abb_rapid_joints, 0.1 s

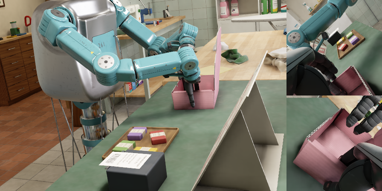R joints 59 18 -50 62 80 -78 -67, 529 -93 27, 0 -2 -100, -7 100 -2, 7, tips 16 36 124, 21 58 125, 4 59 124. L joints 45 14 -38 93 69 -71 -37, 474 -24 115, 5 -29 -96, -15 94 -29, 57, tips 15 -11 124, 21 -83 125, 4 -83 125. Torso joints 350. Base. Camera 933 -1423 501, -40 87 -29, 92 38 -13
T_ROB_R: MoveAbsJ [58.5,18.4,-50.4,62.3,80.2,-77.8,-66.5], vmax, fine, tool0;
T_ROB_R: g_MoveTo 7.0;
T_ROB_R: Set_thumb [15.5,36.5,123.8];
T_ROB_R: Set_index [21.0,57.8,125.0];
T_ROB_R: Set_middle [4.4,59.2,124.2];
T_ROB_L: MoveAbsJ [45.0,14.4,-38.4,93.2,69.1,-70.7,-36.5], vmax, fine, tool0;
T_ROB_L: g_MoveTo 57.5;
T_ROB_L: Set_thumb [15.2,-10.8,124.5];
T_ROB_L: Set_index [21.2,-83.4,125.2];
T_ROB_L: Set_middle [3.9,-83.1,125.4];
Set_torso [349.6];
Set_base [0.0,0.0,0.0];

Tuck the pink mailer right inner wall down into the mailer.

T_ROB_R: MoveAbsJ [58.5,18.3,-50.4,62.2,80.2,-77.8,-66.5], vmax, fine, tool0;
T_ROB_R: g_MoveTo 0.0;
T_ROB_R: Set_thumb [16.3,39.2,123.2];
T_ROB_R: Set_index [20.9,56.0,124.5];
T_ROB_R: Set_middle [4.4,58.7,123.7];
T_ROB_L: MoveAbsJ [43.0,12.6,-41.1,90.6,70.1,-63.4,-39.3], vmax, fine, tool0;
T_ROB_L: Set_thumb [15.3,-10.8,124.5];
T_ROB_L: Set_index [21.2,-83.7,125.2];
T_ROB_L: Set_middle [3.7,-83.6,125.0];
Set_base [0.0,-0.1,0.0];
